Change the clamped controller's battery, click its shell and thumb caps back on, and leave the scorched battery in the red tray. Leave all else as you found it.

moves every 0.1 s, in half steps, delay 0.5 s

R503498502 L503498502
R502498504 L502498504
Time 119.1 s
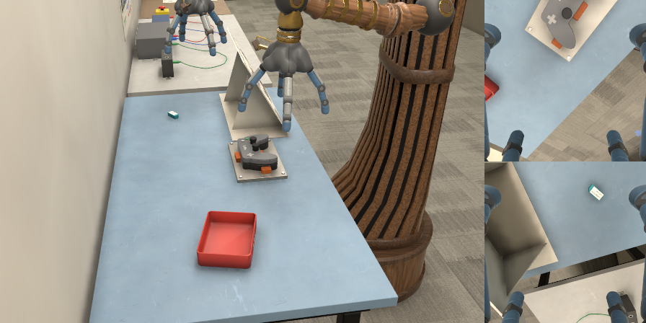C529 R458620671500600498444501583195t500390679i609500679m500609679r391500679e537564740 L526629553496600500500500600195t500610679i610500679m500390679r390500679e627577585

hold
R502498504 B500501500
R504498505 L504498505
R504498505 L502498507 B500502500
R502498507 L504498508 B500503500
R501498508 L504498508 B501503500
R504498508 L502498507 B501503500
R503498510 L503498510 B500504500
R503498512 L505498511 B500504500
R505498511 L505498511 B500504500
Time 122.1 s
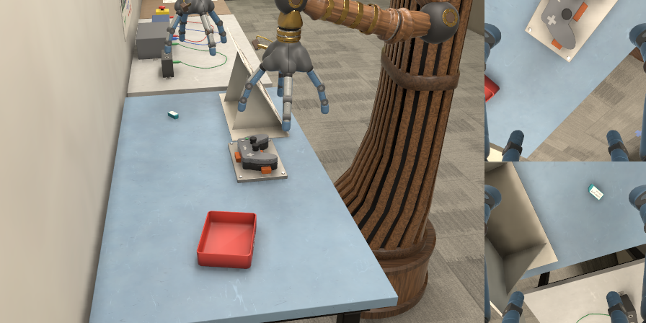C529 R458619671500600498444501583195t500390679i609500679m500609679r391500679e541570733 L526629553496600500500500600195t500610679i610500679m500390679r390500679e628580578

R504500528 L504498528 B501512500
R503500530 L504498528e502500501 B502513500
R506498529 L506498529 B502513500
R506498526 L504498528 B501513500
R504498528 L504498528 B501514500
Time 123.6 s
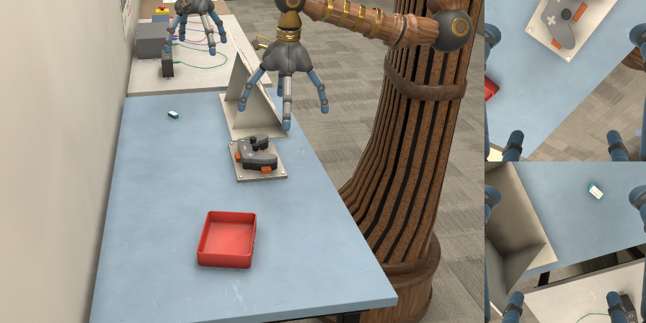C529 R458619671500600498444502583195t500390679i609500679m500609679r391500679e547576722 L526629553496600500500500600195t500610679i610500679m500390679r390500679e630582562

R507498535 L507496535 B502516500
R506498536 L506498536 B502516500
R504498535 L504498535 B501516500
R505500534 L504498535 B502516500
R507500535 L507498535 B502517500
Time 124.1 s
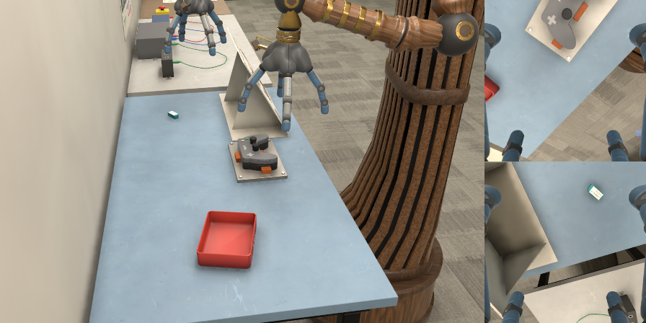C529 R458620671500600498444502583195t500390679i609500679m500609679r391500679e549578716 L526629553496600500500500600195t500610679i610500679m500390679r390500679e631581554

R506498536 L507500535e498500499 B502517500
R504498535 L507500535e497500498 B502517500
R504498535 L506498536 B502517500
R507500535 L504498535 B501517499
R507498537 L506498536 B501517499
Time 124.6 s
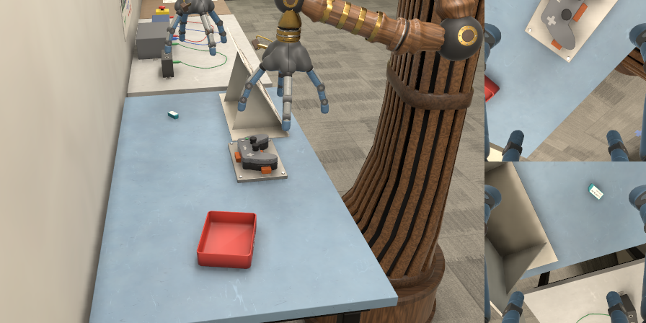C529 R458620671500600498444502583195t500390679i609500679m500609679r391500679e551579710 L526629553496600500500500600195t500610679i610500679m500390679r390500679e630582547

R507498537 L506498536 B502517500
R507498535 L506498536 B502517500
R504500535 L506498536 B502517500
R504500535 L506498536e492502501 B502518500
R504498535 L507500535e490502500 B502518500
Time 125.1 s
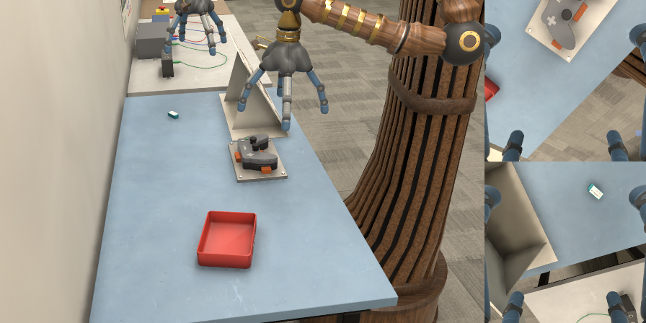C529 R458620672500600498444502583195t500390679i609500679m500609679r391500679e553581703 L526629553496600500500500600195t500610679i610500679m500390679r390500679e629582537

R506498536 L505500534e492504504 B501517500
R507498535 L507498535e490506507 B501517500
R507498535 L506498536e490506507 B502517500
R507500535 L506498536 B502517500
R504500535 L504498535 B502517500
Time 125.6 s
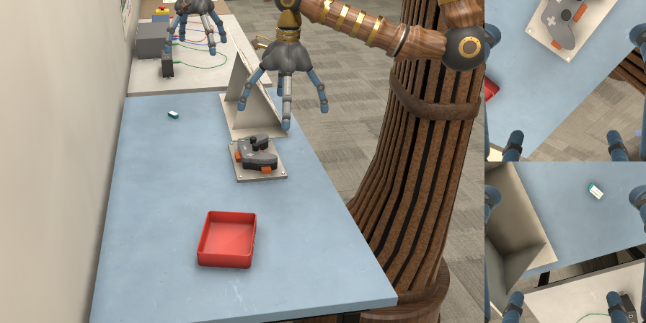C529 R458620672500600498444502583195t500390679i609500679m500609679r391500679e555582696 L526629553496600500500500600195t500610679i610500679m500390679r390500679e627583529

R504500535 L505500534 B502517500
R505498534 L505500534 B502517500
R507498535e503500517 L507498535 B501517500
R507498535 L507498535 B501516500
R507498535 L507498535 B502516500
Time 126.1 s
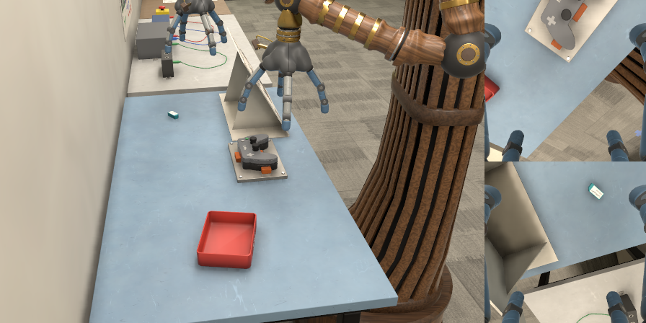C529 R458620672500600498444502583195t500390679i609500679m500609679r391500679e556582688 L526629553496600500500500600195t500610679i610500679m500390679r390500679e624583520

R505498534 L505498534 B502517500
R504498532 L504500532 B502517500
R505498531 L505500531e486504505 B502516500
R507498532 L505498531 B502516500
R507498532 L507498532 B501516500
